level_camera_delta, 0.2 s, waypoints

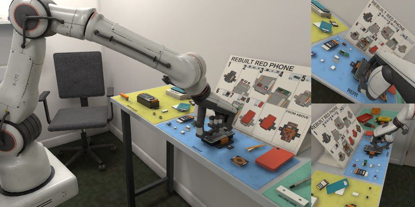R 177 401 719, -1 100 0, 83 1 56, 0, tips 25 54 154, 26 79 157, 9 63 92, -15 60 81, -31 59 74. Camera 433, -1 35 93, 100 2 0

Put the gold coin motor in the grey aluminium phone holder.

R500502500500500499500t500503498i501497498m500499500r500500500l501500501
